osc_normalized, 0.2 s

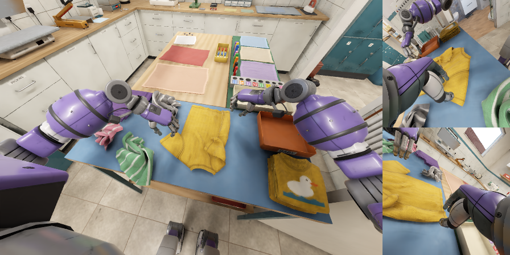R 548 -99 93, 13 15 -98, 47 86 19, 26, tips 15 26 124, 21 67 125, 4 68 125, -13 68 122. L 382 178 73, 0 -5 -100, -16 99 -5, 35, tips 15 -23 124, 21 -73 126, 4 -73 125, -13 -74 122. Base. Camera 120 15 501, 58 13 -80, 21 -98 0

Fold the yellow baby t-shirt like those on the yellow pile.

[-0.165, -0.012, 0.009, 0.068, -0.054, -0.107, 0.45, 0.000, 0.000, 0.000, 0.000, 0.000, 0.000, 0.000, 0.000, 0.000, 0.000, 0.000, 0.000, 0.002, 0.017, -0.063, 0.038, -0.005, 0.048, 0.20, 0.000, 0.000, 0.000, 0.000, -0.005, -0.006, 0.000, 0.000, 0.000, 0.000, 0.000, 0.000, 0.000, 0.000, 0.000]
